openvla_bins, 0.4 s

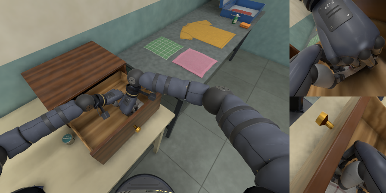R -59 86 684, 17 40 90, -65 73 -20, 2, tips 15 28 124, 24 45 124, 7 45 125, -10 42 58, -22 41 52. L -117 41 716, 26 43 86, -65 74 -17, 1, tips 15 -35 125, 24 -49 125, 6 -54 125, -10 -42 58, -22 -41 52. Base. Head 0 53. Camera 638, 0 -61 -79

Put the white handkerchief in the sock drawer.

118 144 131 128 128 128 1 128 128 128 128 130 129 128 131 128 128 128 128 128 128 128 118 144 132 128 128 128 0 128 130 129 128 126 129 128 126 129 128 128 129 128 128 128 128 128 128 128 128
